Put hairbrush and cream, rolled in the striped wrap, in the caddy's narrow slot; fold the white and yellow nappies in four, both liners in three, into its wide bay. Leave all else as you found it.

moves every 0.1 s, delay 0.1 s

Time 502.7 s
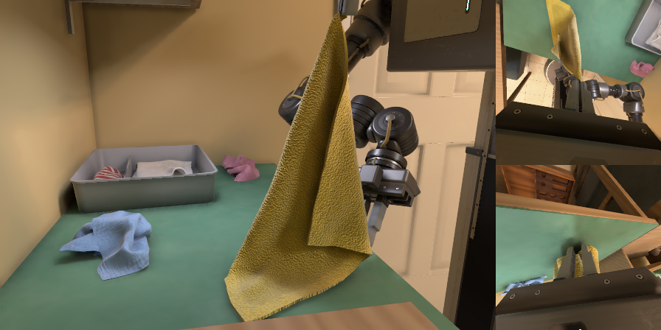C513 R542564386460575448568486428014e532519484 L532476389496598520469479593002e556402316

R500500500500500500493
R500500500500500500493
R500500500500500500495
hold
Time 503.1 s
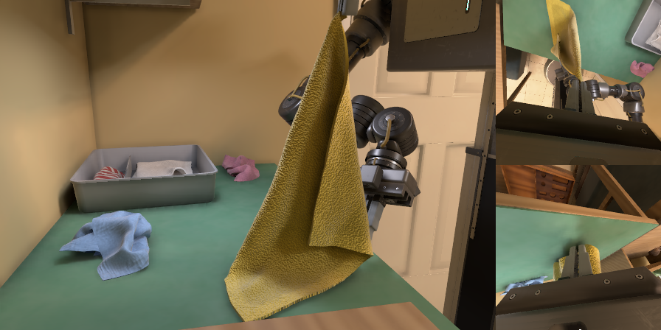C513 R542564386460575448568486428002e532519484 L532476389496598520469479593002e556402316

hold
hold
hold
hold
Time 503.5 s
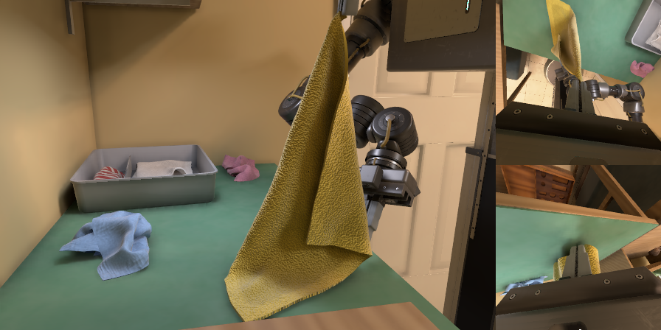C513 R542564386460575448568486428002e532519484 L532476389496598520469479593002e556402316

hold
hold
hold
hold
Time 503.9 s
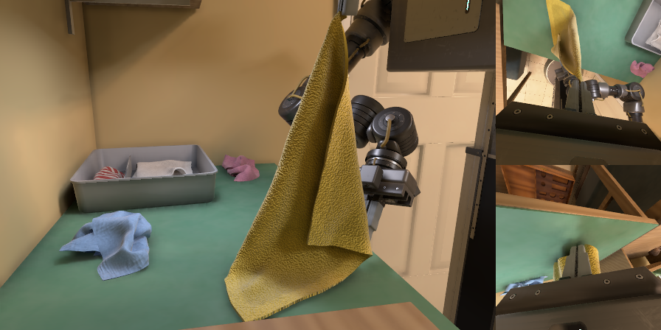C513 R542564386460575448568486428002e532519484 L532476389496598520469479593002e556402316

hold
hold
hold
hold
hold
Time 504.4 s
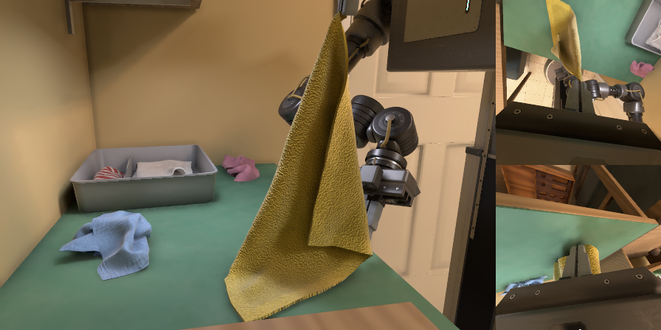C513 R542564386460575448568486428002e532519484 L532476389496598520469479593002e556402316

hold
hold
R499498507500497501500 L501501499500503500500
R498495514500493501500e488492516 L502501498500506501500
R496493524500488502500e480487528 L502502496501510502500
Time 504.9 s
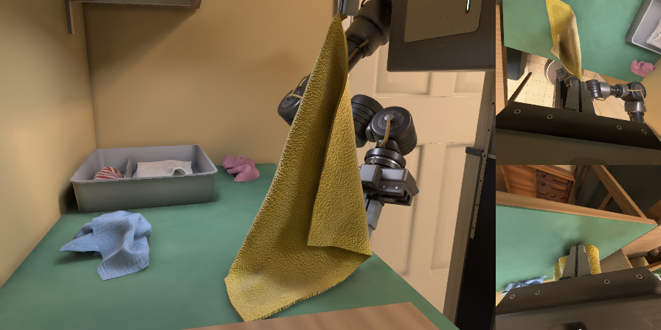C513 R542563388462575446571487431002e530518487 L532476388496598520472479594002e556402316

R496491531500485502500e476483537 L502502495501512502500
R495491536500483503500 L503502495501514502500
R495489536500482503500 L504502495500515503500
R494489536500482502500 L504502494500516503500
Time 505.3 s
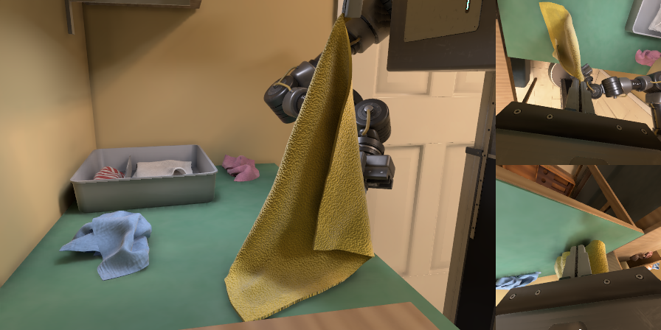C513 R540560401471574439585490448002e521510502 L533477386497597522490478597002e558404313

R495487535500482502500e481472543 L505503493500517503500
R494486534500483501500e482469541 L505503492501518503500
R493484533501483501500 L506503491500520503500
R492483533501483501500 L506503491500520503500
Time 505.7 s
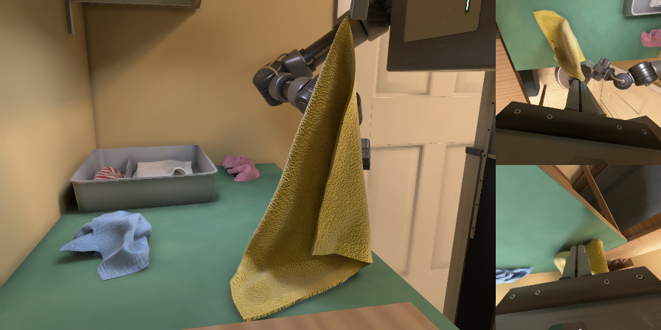C513 R538555413483573434594491466002e515502514 L535478384498597523511477597002e559405310

R492482533501482501500 L506503492500520503500
R492482534501482501500 L506503492500520503500
R493481532501483501500 L506502492500520503500e508501493
R494478528503487501500 L506501493500518503500
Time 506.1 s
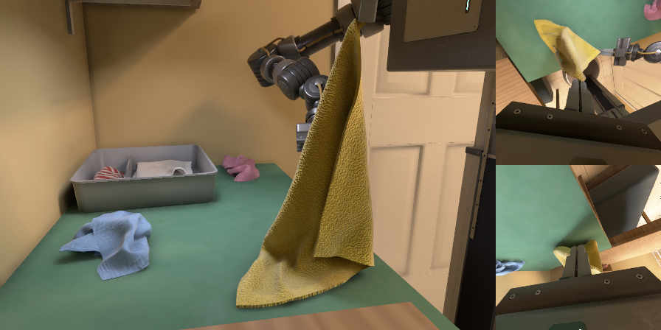C513 R535548425497574433599493488002e511489529 L537480381501597523537478590002e561408307

R495473525506490501500 L506500494501517503500
R495469522508492501500e484450502 L506500494501515503500
R495467520508493501500e486448499 L505500494501515503500
R496467520508494501500e489448498 L505500495501515503500
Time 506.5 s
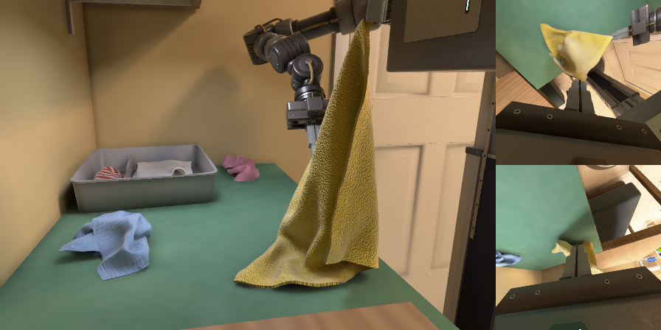C513 R533536436505579439600495502002e506469536 L539480378502597524559480578002e565408304

R496467520508494501500 L505500496501515503500
R496467521508494502500 L505500496501515503500
R496467520508494502500 L505500496501514502500
R496467520508494501500 L505500496501514502500
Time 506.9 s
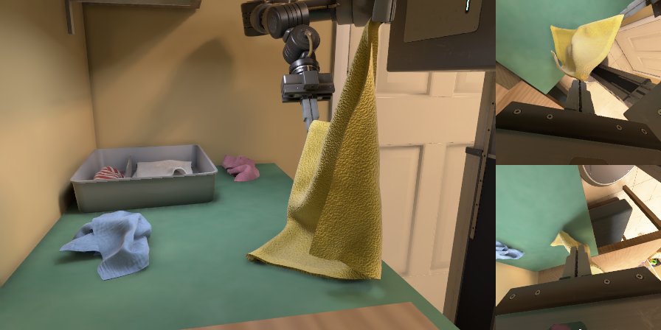C513 R531525443508585447600497509002e504455536 L541480376503597525573481566002e566409303

R496466518508494501500 L505500496502514503500
R498464515509495501500 L504499496502514503500
R500464511510497501500 L504499497501513502500
R501463508511498501500 L504500497501513502500
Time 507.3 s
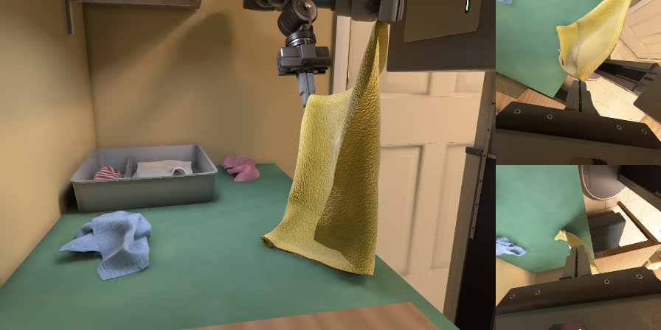C513 R530510450509591459599497515002e505433536 L543480375505596526585483550002e569411301

R501462507512498501500e507447482 L504500497501513502500
R501462507512498501500e510449483 L504500497501512502500
R501461506511498501500e513452484 L505500498501512502500
R502461506511498501500 L505500498501512502500
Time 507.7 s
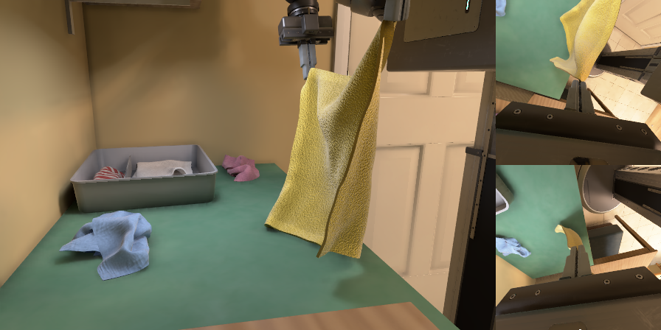C513 R530495453509596474598496517002e509413530 L545480374506596526593485534002e569412300

R501463507511498501500 L504499498501512502500
R501469505509499501500 L503500498500510502500
R501477504507499501500 L502500499500507502500
R500487502 L501500500500504501500
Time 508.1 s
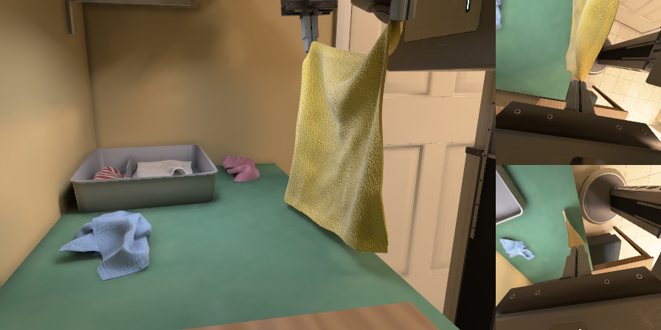C513 R531483455508599485598495518002e513403526 L546480373507596526597487522002e570412299

hold
hold
hold
hold
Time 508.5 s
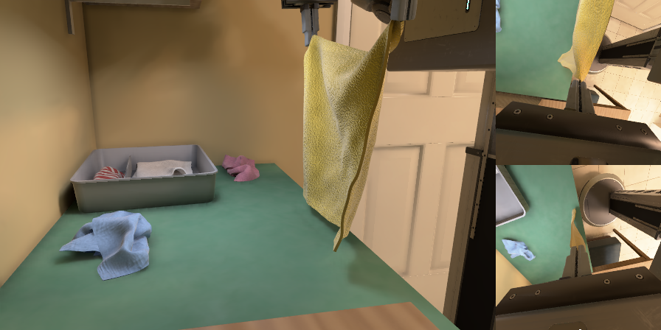C513 R531481455507599487598495518002e515400525 L546480373507596526597487520002e570412299

R501500500
hold
hold
hold
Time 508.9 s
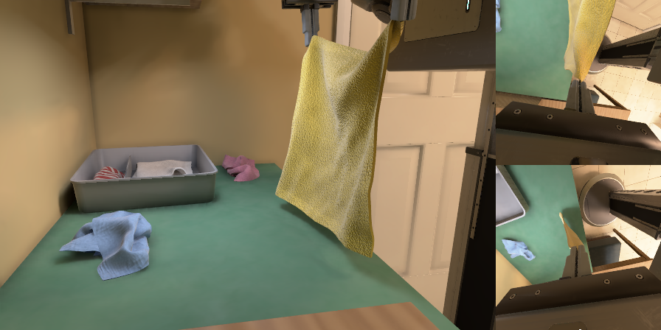C513 R531481455507599487598495518002e515400525 L546480373507596526597487520002e570412299

hold
hold
hold
hold
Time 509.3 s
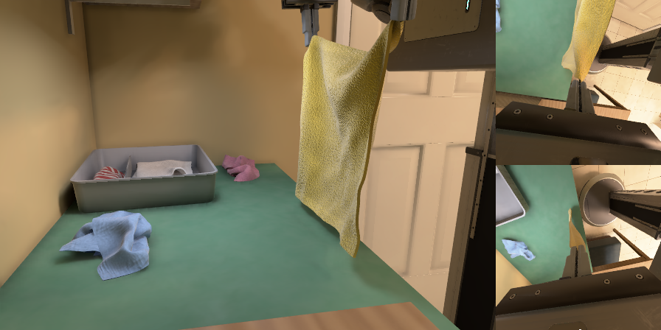C513 R531481455507599487598495518002e515400525 L546480373507596526597487520002e570412299

hold
hold
hold
hold
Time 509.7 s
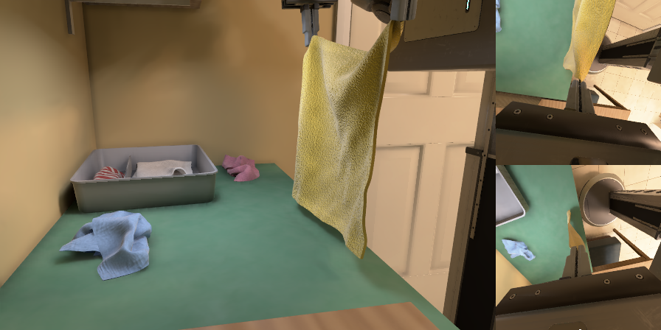C513 R531481455507599487598495518002e515400525 L546480373507596526597487520002e570412299

hold
hold
hold
hold
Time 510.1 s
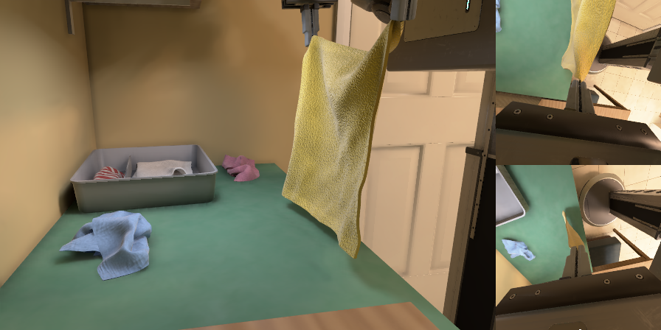C513 R531481455507599487598495518002e515400525 L546480373507596526597487520002e570412299

hold
hold
hold
hold
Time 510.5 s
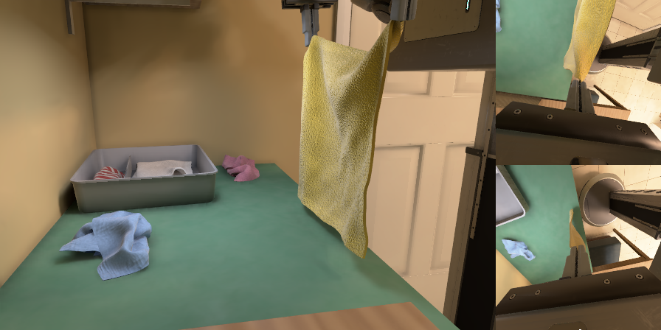C513 R531481455507599487598495518002e515400525 L546480373507596526597487520002e570412299

hold
hold
hold
hold
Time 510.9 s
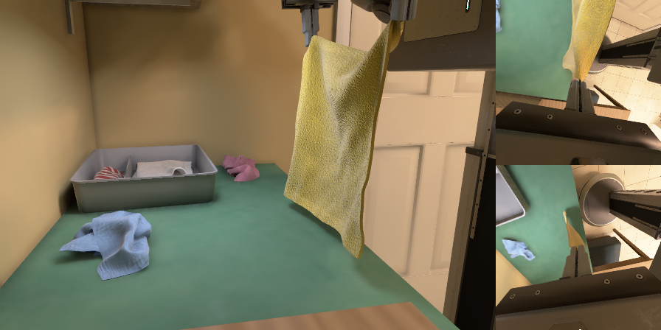C513 R531481455507599487598495518002e515400525 L546480373507596526597487520002e570412299

hold
hold
hold
hold
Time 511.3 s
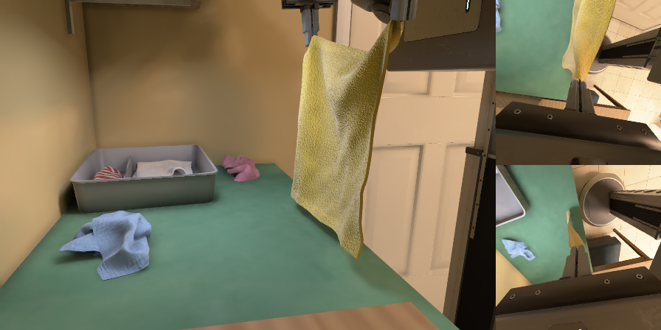C513 R531481455507599487598495518002e515400525 L546480373507596526597487520002e570412299

hold
hold
hold
hold
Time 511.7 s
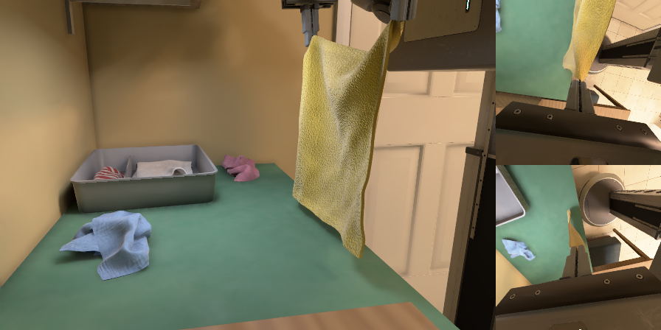C513 R531481455507599487598495518002e515400525 L546480373507596526597487520002e570412299

hold
hold
hold
hold
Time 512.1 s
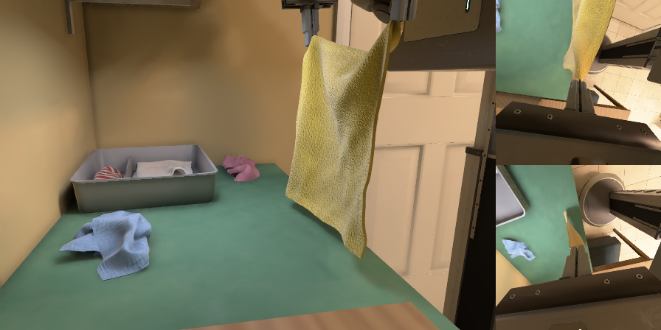C513 R531481455507599487598495518002e515400525 L546480373507596526597487520002e570412299

hold
hold
hold
hold
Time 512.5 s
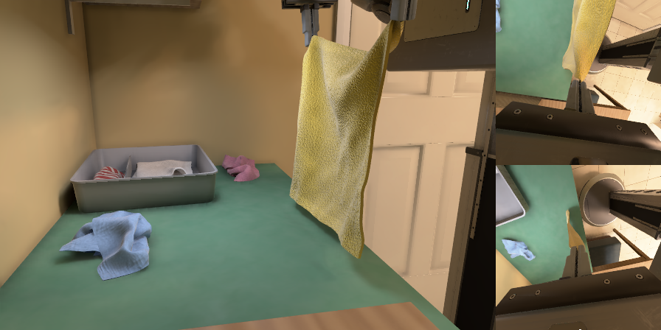C513 R531481455507599487598495518002e515400525 L546480373507596526597487520002e570412299

hold
hold
hold
hold
